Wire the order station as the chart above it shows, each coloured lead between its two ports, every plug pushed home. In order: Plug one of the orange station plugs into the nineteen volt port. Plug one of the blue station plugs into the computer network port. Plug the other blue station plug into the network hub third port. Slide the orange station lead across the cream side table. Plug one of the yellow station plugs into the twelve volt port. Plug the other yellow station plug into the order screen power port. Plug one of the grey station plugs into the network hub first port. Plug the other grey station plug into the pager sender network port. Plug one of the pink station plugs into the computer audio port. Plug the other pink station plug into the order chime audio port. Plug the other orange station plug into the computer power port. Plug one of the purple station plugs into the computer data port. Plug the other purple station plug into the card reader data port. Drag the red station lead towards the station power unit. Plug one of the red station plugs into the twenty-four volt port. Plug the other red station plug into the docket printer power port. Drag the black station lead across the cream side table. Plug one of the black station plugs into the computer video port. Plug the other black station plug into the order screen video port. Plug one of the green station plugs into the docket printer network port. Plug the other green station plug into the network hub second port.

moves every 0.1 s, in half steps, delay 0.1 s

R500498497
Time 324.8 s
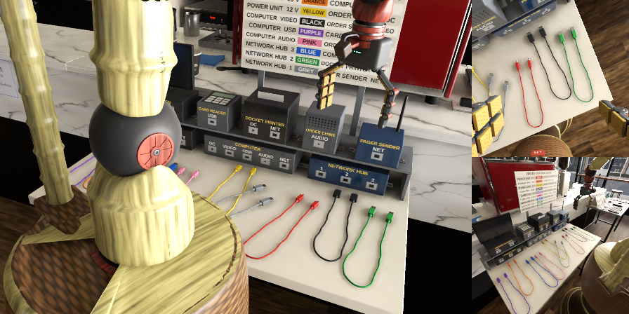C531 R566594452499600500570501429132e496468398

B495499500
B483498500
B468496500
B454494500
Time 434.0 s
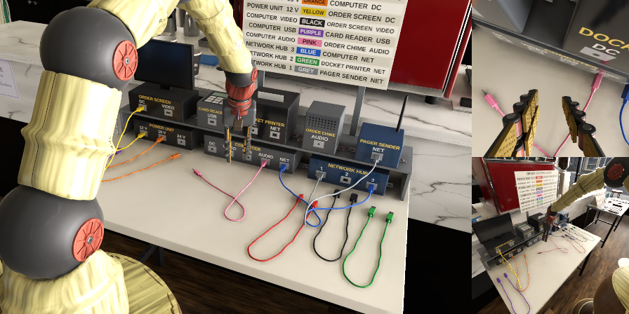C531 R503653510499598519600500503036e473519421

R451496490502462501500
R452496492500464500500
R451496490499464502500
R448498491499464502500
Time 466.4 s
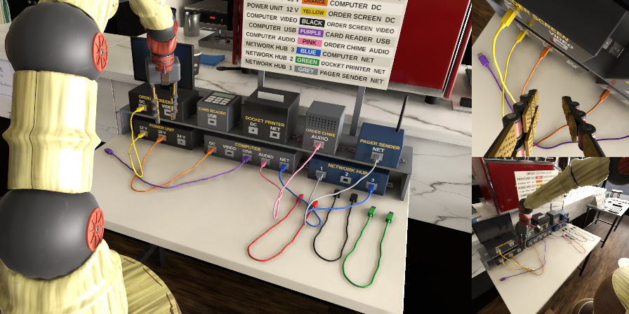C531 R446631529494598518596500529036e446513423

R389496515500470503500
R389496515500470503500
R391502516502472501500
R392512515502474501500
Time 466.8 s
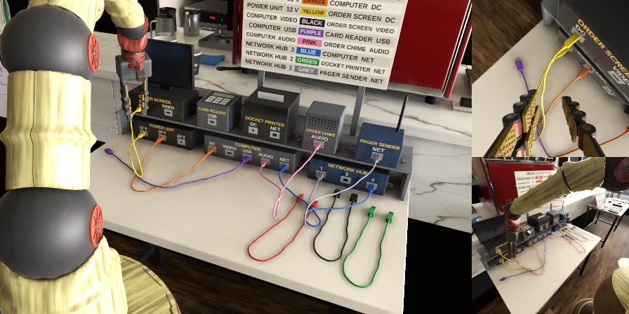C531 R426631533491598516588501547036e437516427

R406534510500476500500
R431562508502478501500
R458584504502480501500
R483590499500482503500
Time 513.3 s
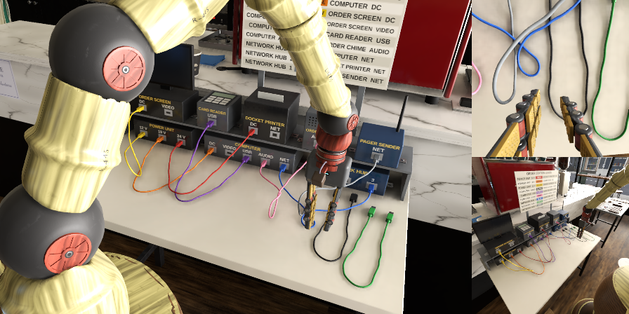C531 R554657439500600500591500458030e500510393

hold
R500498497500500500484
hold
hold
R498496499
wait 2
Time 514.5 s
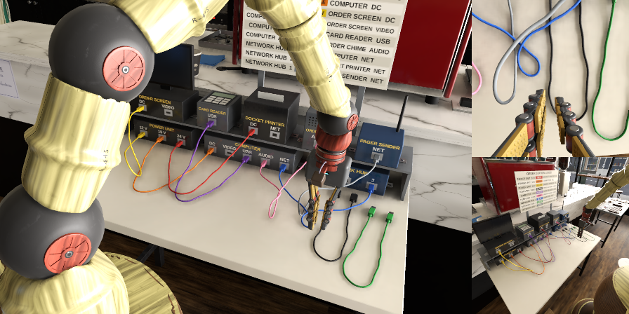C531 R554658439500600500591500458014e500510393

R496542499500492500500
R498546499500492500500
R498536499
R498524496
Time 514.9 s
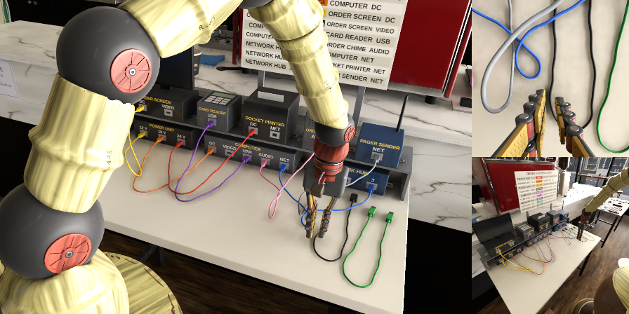C531 R554665439500600500592500462014e502515396

R500508497
hold
R500500497500500500486
hold
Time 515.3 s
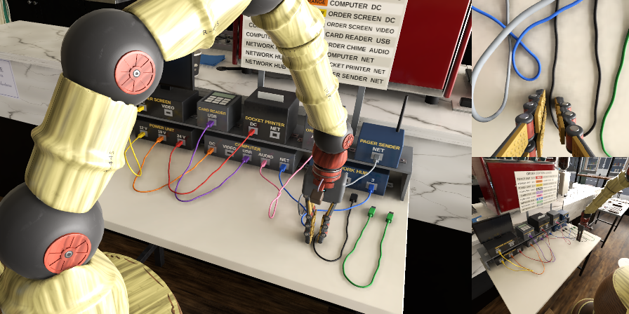C531 R554669439500600500593500463014e504517397

hold
hold
hold
hold
hold
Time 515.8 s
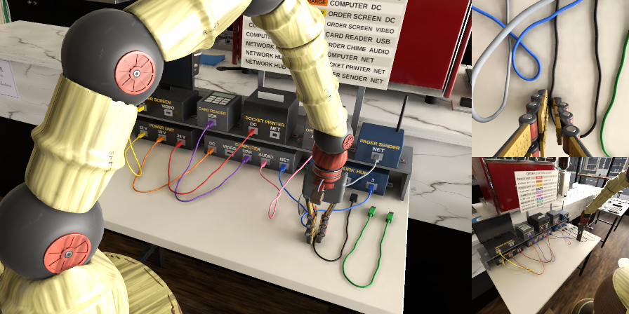C531 R554669439500600500593500463004e504517397

hold
hold
hold
R498498499
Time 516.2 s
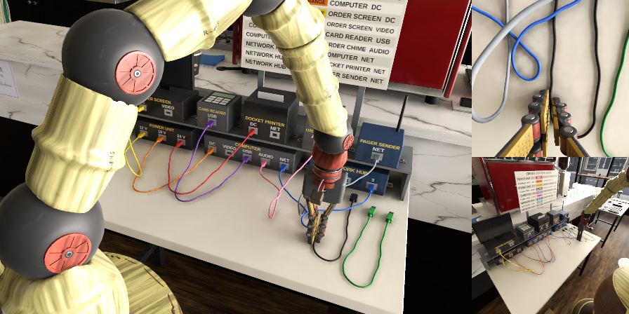C531 R554669439500600500593500463003e504517397

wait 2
R496488483
R492476465
R489460444
R488450430
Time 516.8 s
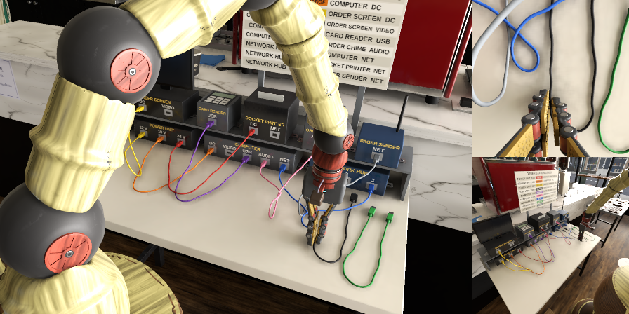C531 R553666435500600500593500463003e503515395

R487444425
R487440425499502502500
R488434430
R490428437
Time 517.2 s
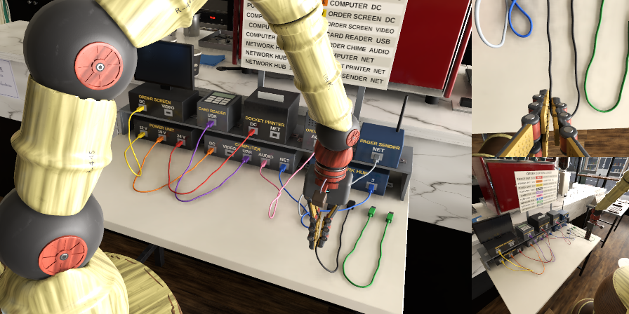C531 R550655420500600501592500462003e497505384

R494422448
R497416456
R501410470499502502500
R501406480
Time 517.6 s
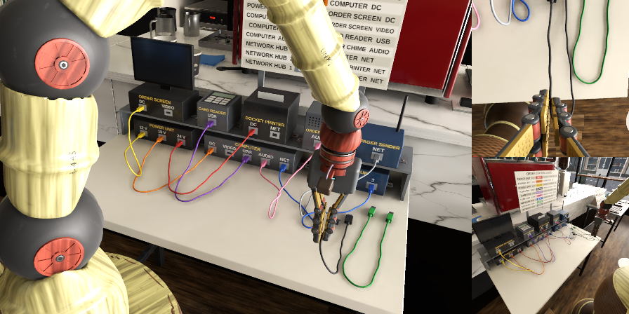C531 R549640410500600500592500462003e488495373

R494406492
R479410503498502499500
R455426517
R433448528
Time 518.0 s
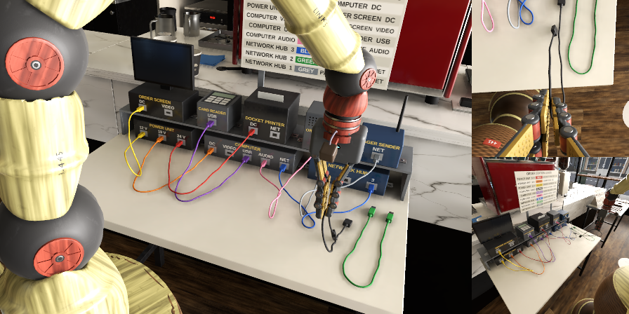C531 R547622409500600500592500460003e478488366

R419474535
R417490538500502503500
R416502539
R414506538
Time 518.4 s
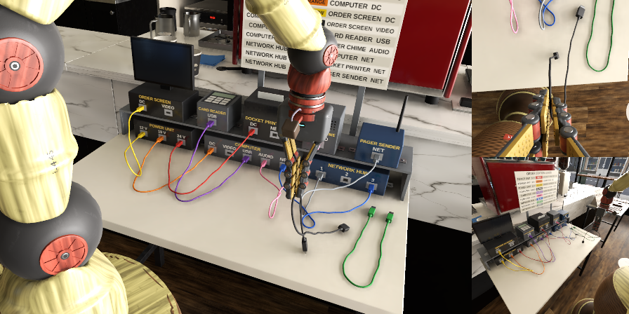C531 R531617416500600499591499459003e467484364

R414508538502502501500
R414508538
R414510538
R414514538
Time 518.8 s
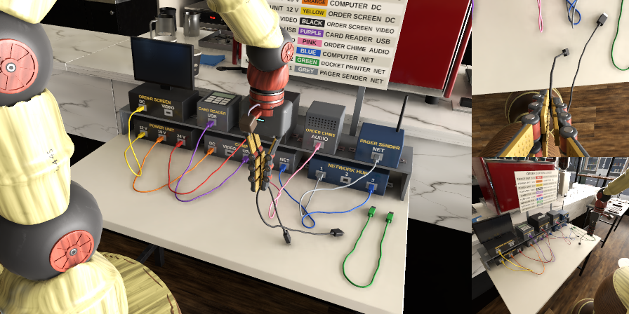C531 R516619423501600499591499458003e460483364

R417518538503502503500
R418524536
R421530536500502503500
R422538534
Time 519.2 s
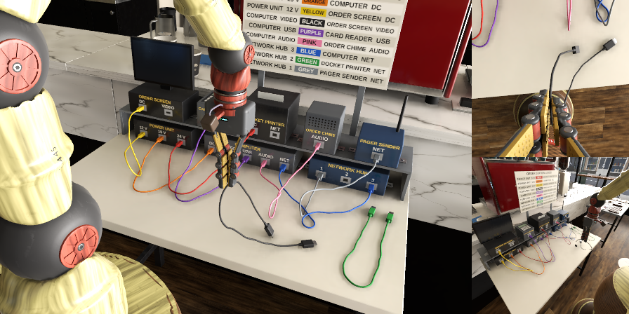C531 R497624432501600500590499457003e456483366

R424542536
R425546534503502503500
R428548534
R429550532
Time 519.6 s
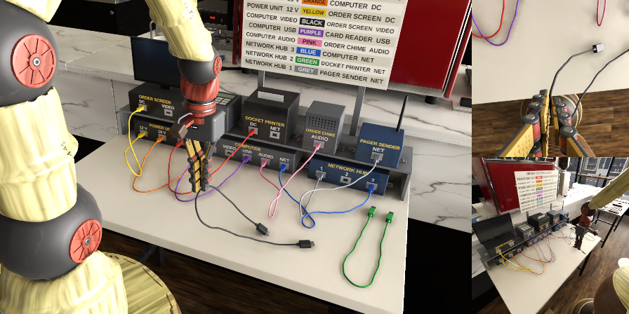C531 R482633440500600499590499456003e455486374

R429552532
R429552532502502501500
R429552532
R429552532
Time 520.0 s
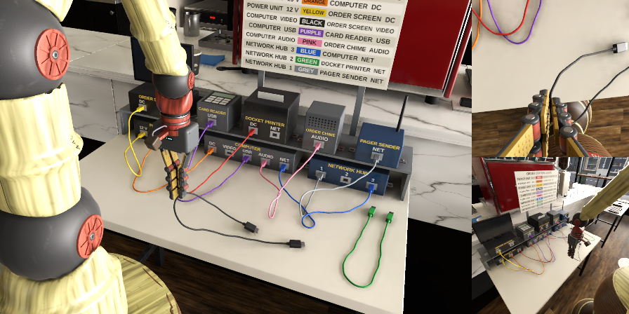C531 R467644447501600499590499455003e453490384

R428550534
R429550532
R429550532503502503500
R429550532
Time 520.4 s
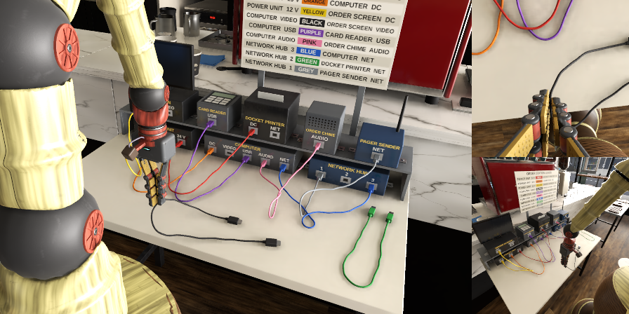C531 R453655453501600499589499455003e448496396

R430550531
R435548529
R450536523
R466524516
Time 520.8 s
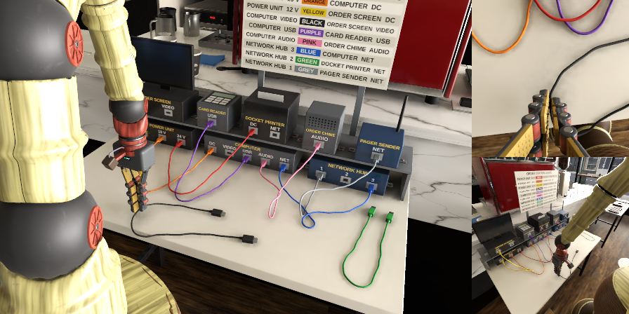C531 R441664459500600499589499455003e442504407

R482510506
R493502502
hold
hold
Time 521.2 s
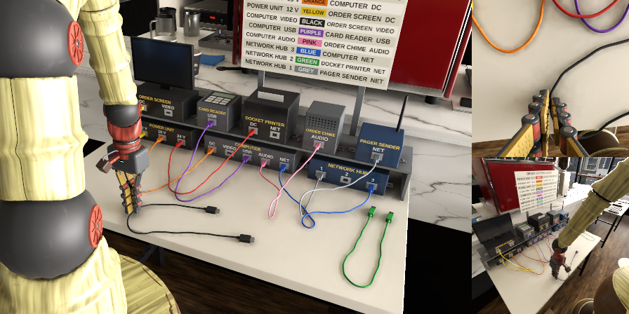C531 R437667462500600500589500455003e439506410

hold
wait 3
R501498498500500500513
hold
hold
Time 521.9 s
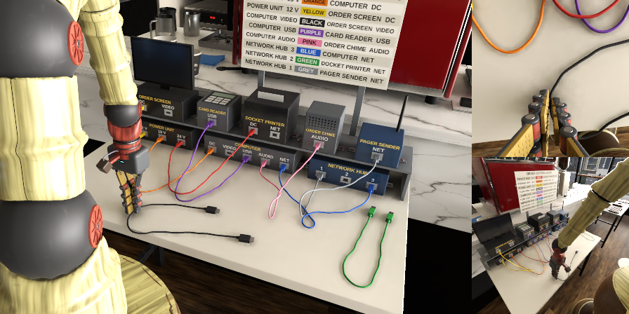C531 R437668462500600500589500455003e439507410

R500496497
hold
hold
hold
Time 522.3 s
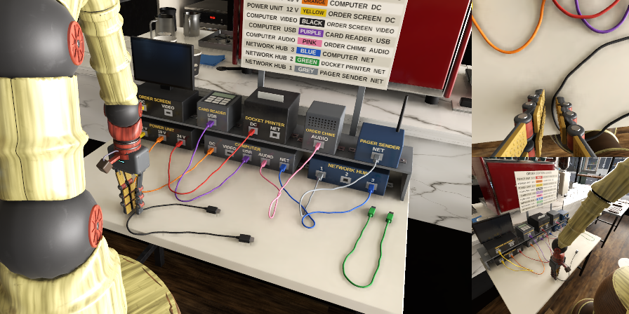C531 R437668462500600500589500455016e439507410

hold
R500486497
R501468493
R505452491500506500500
R515444491501516498500
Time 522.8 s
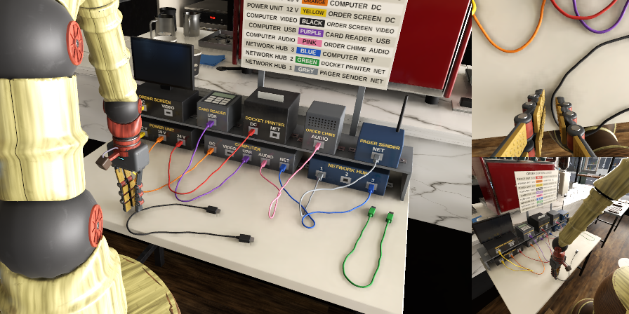C531 R437664461500600500589500454016e440505408

R529448493501526496520
R543458499502532494500
R547472503502536494500
R546484504502538494500
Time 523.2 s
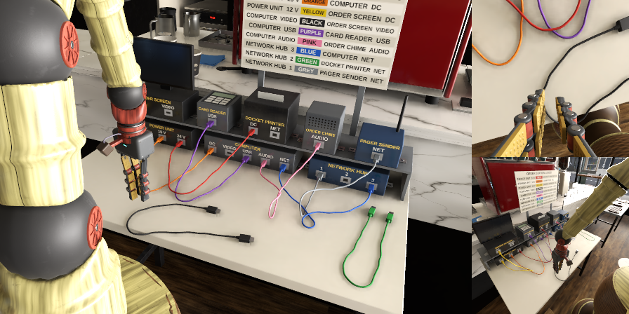C531 R443655461502600501579499439018e442499401

R544490503502538494500
R543494504502538494500
R541494503502538494500
R541496503502538494500
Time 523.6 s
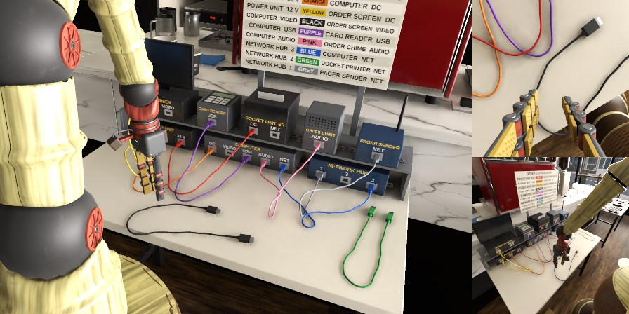C531 R452654462506600501559497420036e445498400

R541496503502538494500
R539496503504538493500
R539496503504538493500
R540496502502538494500
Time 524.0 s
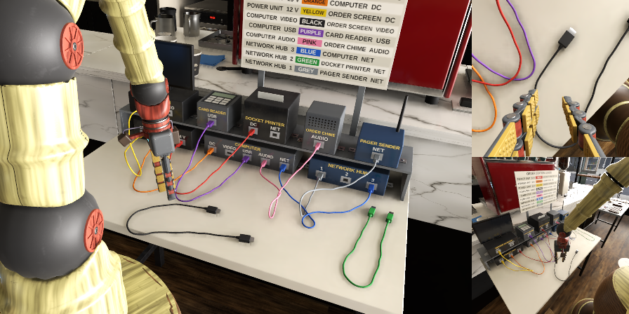C531 R461654463510599501535497407036e447499401

R541498503502538494500
R543498504502538494500
R544498503502538494500
R547496505504538493500
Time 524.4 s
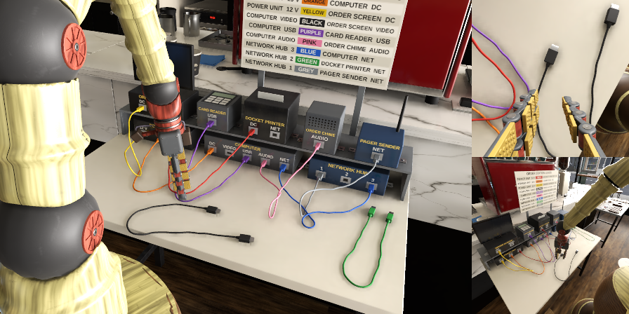C531 R469654464514599498509497400036e450501402

R549500504504536493500
R550502505502534494500
R544506503501528496500
R532510503501520496500
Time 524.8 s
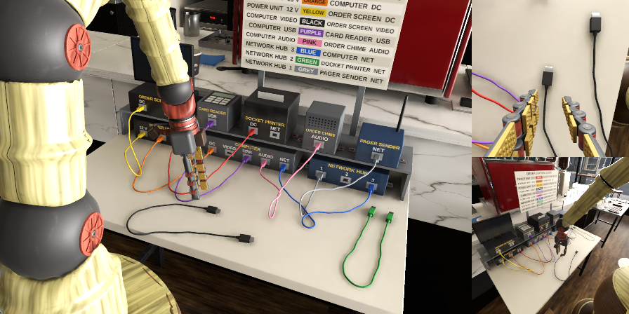C531 R479655466517599496483499401036e454503404

R516510500501510496500
R504504498501504498500
R500498497
hold
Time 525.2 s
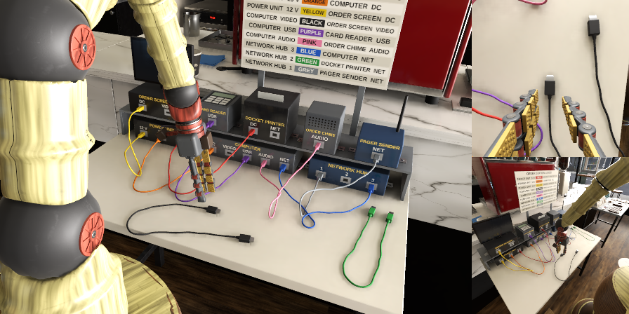C531 R482657466518598495476499403036e456505407

hold
R501496498500500500490
hold
hold
hold
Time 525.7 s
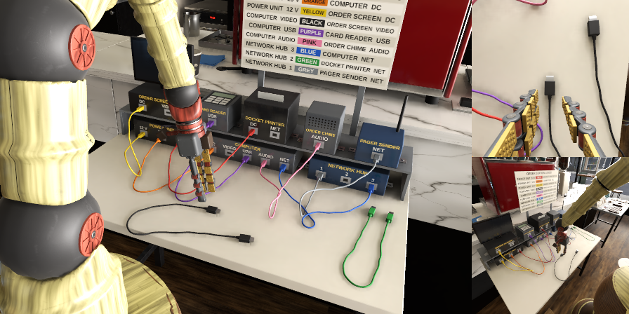C531 R482656466518598495476499403036e456505407

hold
hold
R501506498501502498500
R507518498501504498500
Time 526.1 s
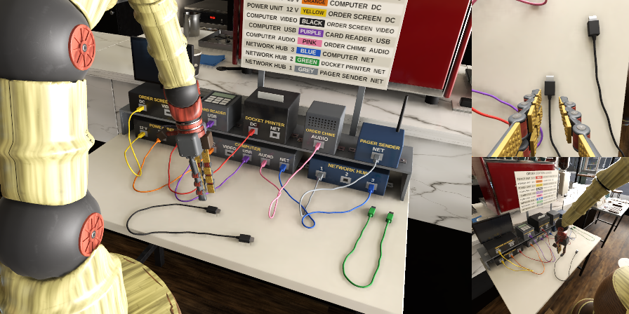C531 R482656466518598495476499403026e456505407

R508534496500508500500
R510542498500510500500
R507540498
R504528498
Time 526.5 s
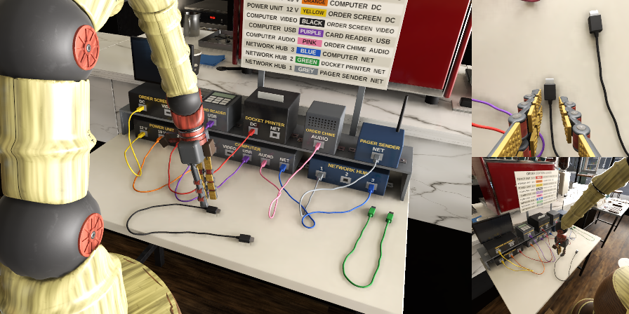C531 R484663466518598494472499404026e458509411

R501514496
hold
hold
R500498497
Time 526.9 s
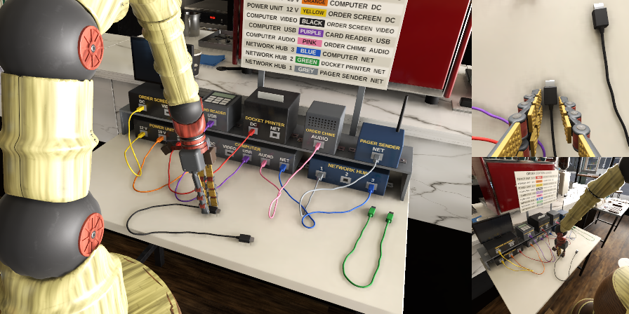C531 R484667466518598494471499404026e458512413

R500498497500502500474
hold
R500498497500500500500
hold
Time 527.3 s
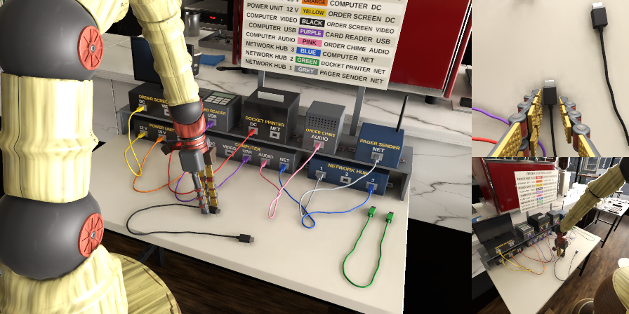C531 R484667466518598494470500405026e459512413

hold
hold
hold
hold
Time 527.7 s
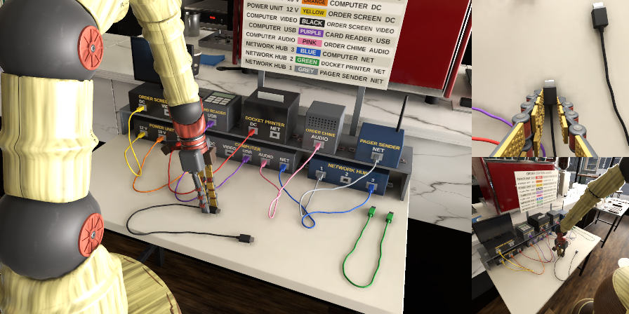C531 R484668466518598494470500404019e459512413

hold
hold
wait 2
R502478501
R502458507500498500500
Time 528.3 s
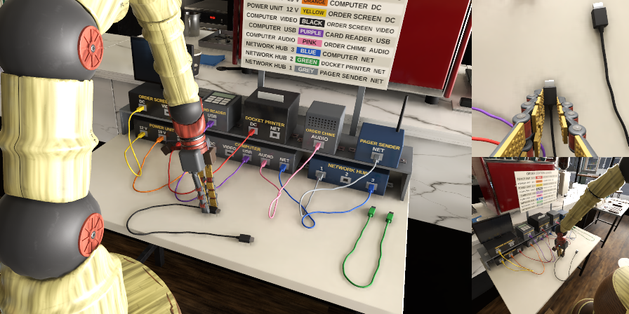C531 R484667466518598494470499404019e458512413

R504448527502486501500
R507456539500474500500
R509468552500464500500
R509480555500462500500
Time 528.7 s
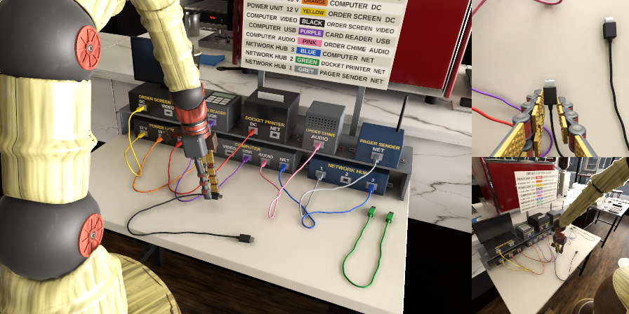C531 R486659472518598496482500402019e458508410

R509490552500460500500
R507492548500460500500
R506496544503460500500
R508494543503460500500
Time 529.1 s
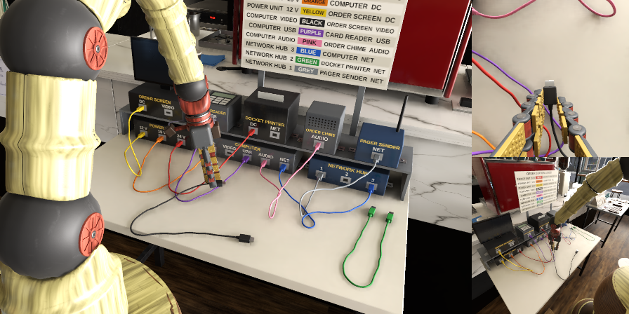C531 R487657483518598501510499401019e459510414

R508496540502460501500
R508496540500460500500
R507496542501460498500
R507496539501460498500
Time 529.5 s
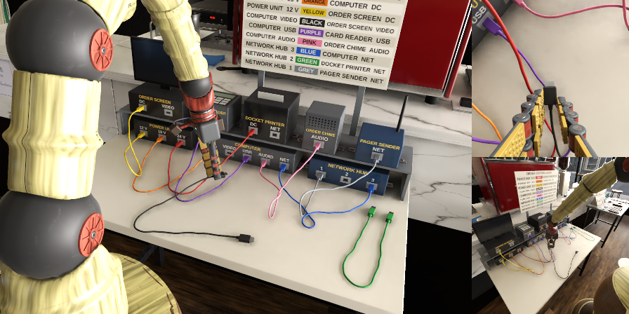C531 R489657491517598506535500406019e460512417

R507496539502460501500
R507496542502460501500
R507496542502460501500
R507496542501462498500
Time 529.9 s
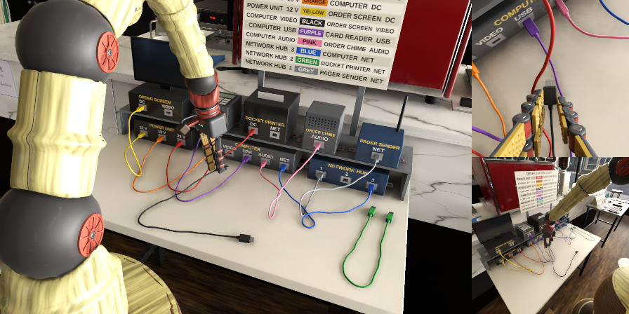C531 R490657501514598511563500422019e462514420

R507494545501462498500
R507494548502460501500
R508494550502460501500
R509494552502462501500
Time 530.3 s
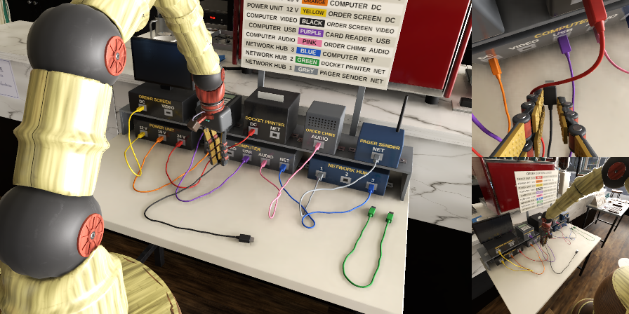C531 R492657511510598515582500442019e464518424

R509492549501468498500
R508492543501476498500
R507504529503484500500
R506518518502490501500
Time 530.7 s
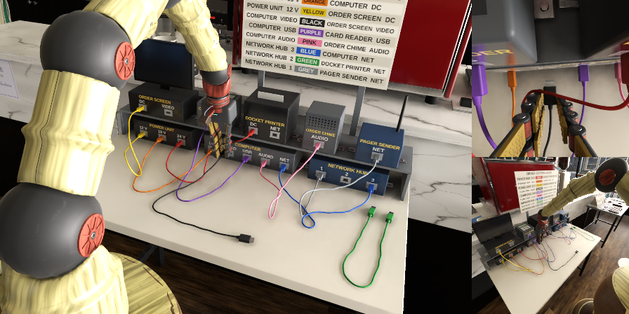C531 R493657521507598517592500460019e466522428

R507524511
R504524508
R500514503
hold
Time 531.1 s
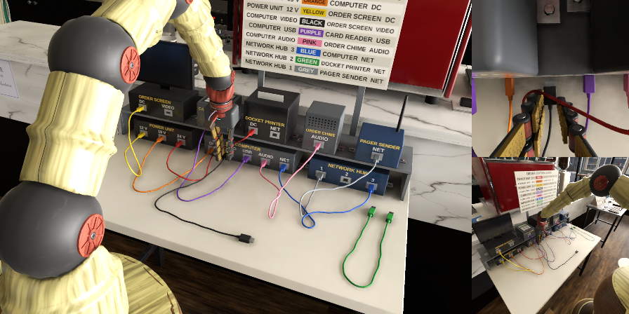C531 R495662523506598517593501463019e467527431

hold
hold
hold
hold
R503496503
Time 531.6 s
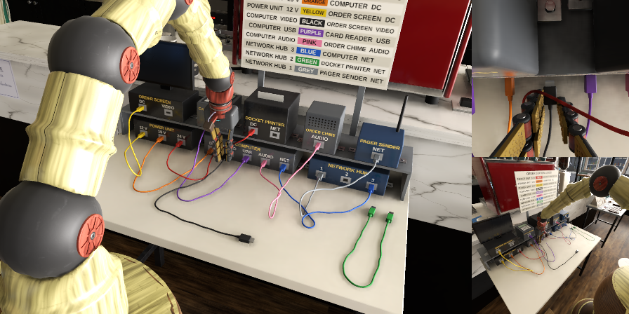C531 R494662523506598518593501463019e467527432

R504496508
R504496511
R504496511
R505496509
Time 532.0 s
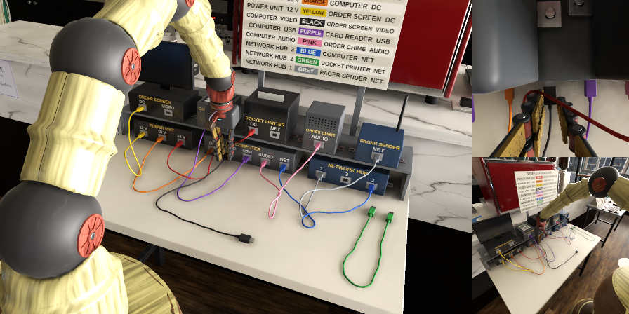C531 R495662525506598517593501463019e468529433

R505496509
R505496512
R507496516
R507496516
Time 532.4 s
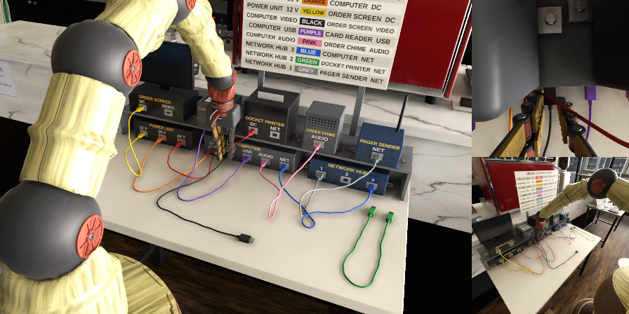C531 R495662526506598516593501463019e468530434

R506496515
R505496509
R504496508
R503496503
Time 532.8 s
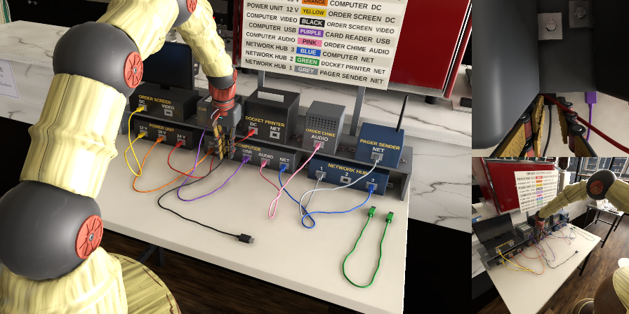C531 R496662527506599516593501463019e468531435

R500496497
hold
R500496497
hold
